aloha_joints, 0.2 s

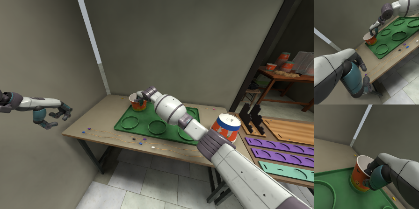R joints 85 8 -54 68 29 -52 26, 962 144 905, 25 16 -95, 87 39 30, 0, tips 22 50 153, 34 69 155, 9 66 154. L joints 49 99 -24 119 93 -47 6, 592 474 1045, -1 0 -100, -94 34 1, 10, tips 24 -37 133, 26 -80 135, 9 -55 93. Torso joints 440. Base. Head 0 35. Camera 223 0 1413, 82 0 -57, 0 -100 0
[0.853, 1.731, -0.427, 2.074, 1.616, -0.826, 0.112, 0.08, 0.024, -0.037, 0.133, 0.026, -0.080, 0.135, 0.009, -0.055, 0.093, 1.487, 0.134, -0.939, 1.191, 0.501, -0.901, 0.462, 0.00, 0.022, 0.050, 0.153, 0.034, 0.069, 0.155, 0.009, 0.066, 0.154, 0.440, 0.000, 0.000, 0.000, 0.002, 0.610]

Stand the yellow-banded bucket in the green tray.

[0.852, 1.729, -0.426, 2.073, 1.616, -0.828, 0.112, 0.08, 0.024, -0.037, 0.133, 0.026, -0.080, 0.135, 0.009, -0.055, 0.093, 1.487, 0.133, -0.939, 1.188, 0.501, -0.899, 0.461, 0.00, 0.022, 0.049, 0.153, 0.034, 0.070, 0.155, 0.009, 0.067, 0.154, 0.440, 0.000, 0.000, 0.000, 0.001, 0.610]
